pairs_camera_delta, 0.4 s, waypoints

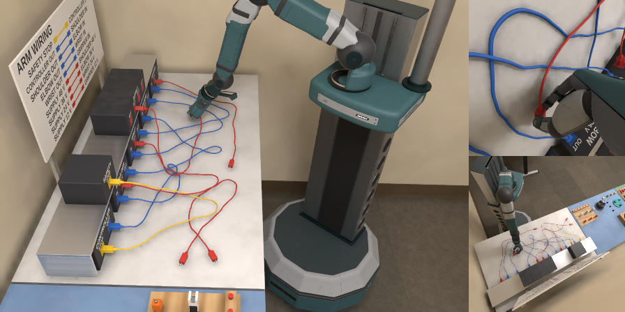R -162 -184 1698, -34 -6 94, -55 82 -15, 3, tips 16 34 124, 17 59 125, 7 45 63. Base. Camera 1814, 1 -75 -66

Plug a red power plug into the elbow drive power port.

position x=-36 y=+13 z=-10 rotation rx=+0.0 ry=-1.6 rz=-1.4 grip=-3 thumb thumb_x=+4 thumb_y=+18 thumb_z=-6 index index_x=+3 index_y=-19 index_z=-8 middle middle_x=+0 middle_y=-1 middle_z=+1 | base forward=+0 left=+0 turn_left=+0.0
